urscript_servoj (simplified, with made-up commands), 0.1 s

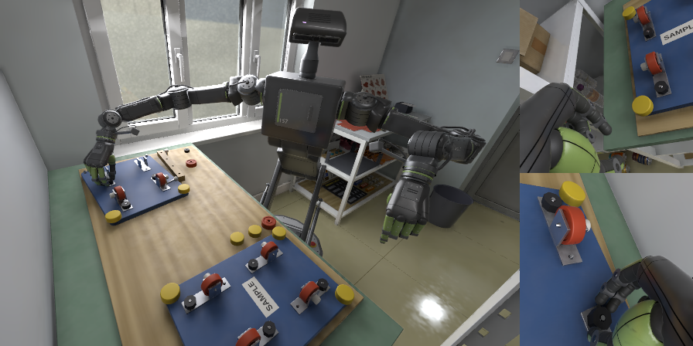R joints 43 74 -47 61 105 -52 -43, 491 -578 47, 1 0 -100, 96 28 1, 25, tips 16 27 124, 24 67 126, 6 66 125, -10 41 65, -21 39 59. L joints 62 74 -53 114 70 -69 28, 477 332 177, 0 0 -100, -99 17 0, 14, tips 15 -26 124, 15 -67 125, 6 -43 74, -9 -40 66, -21 -39 59. Torso joints 340. Base. Camera 972 176 565, -81 -28 -52, -37 92 8
right: servoj([0.7557, 1.2887, -0.8144, 1.0719, 1.8365, -0.9103, -0.7454])
right: rq_move(190)
right: set_thumb([0.016, 0.027, 0.124])
right: set_index([0.024, 0.067, 0.126])
right: set_middle([0.006, 0.066, 0.125])
right: set_ring([-0.010, 0.041, 0.065])
right: set_little([-0.021, 0.039, 0.059])
left: servoj([1.0898, 1.3001, -0.9298, 1.9875, 1.2278, -1.2068, 0.4948])
left: rq_move(218)
left: set_thumb([0.015, -0.026, 0.124])
left: set_index([0.015, -0.067, 0.125])
left: set_middle([0.006, -0.043, 0.074])
left: set_ring([-0.009, -0.040, 0.066])
left: set_little([-0.021, -0.039, 0.059])
set_torso([0.340])
set_base([0.000, 0.000, 0.0000])

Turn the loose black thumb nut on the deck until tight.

right: servoj([0.7555, 1.2851, -0.8094, 1.0675, 1.8395, -0.9161, -0.7622])
right: rq_move(229)
right: set_thumb([0.016, 0.040, 0.121])
right: set_index([0.023, 0.061, 0.123])
right: set_middle([0.006, 0.062, 0.123])
right: set_ring([-0.010, 0.041, 0.063])
right: set_little([-0.021, 0.039, 0.057])
left: rq_move(217)
left: set_thumb([0.014, -0.026, 0.124])
left: set_index([0.014, -0.068, 0.125])
left: set_little([-0.021, -0.039, 0.060])
